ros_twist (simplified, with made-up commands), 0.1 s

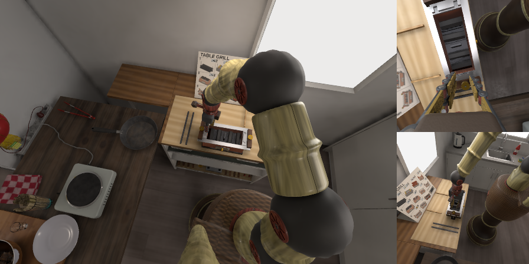R 449 317 174, 0 0 -100, -100 2 0, 36. Base. Camera 34 218 1045, 38 14 -91, 36 -93 0

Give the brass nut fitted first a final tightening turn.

twist: {linear: {x: 0.019, y: -0.102, z: 0.014}, angular: {x: 0.01, y: 0.00, z: 1.77}}
gripper: {position: 0.040}
cmd_vel: {linear: {x: 0.000, y: 0.000}, angular: {z: 0.00}}
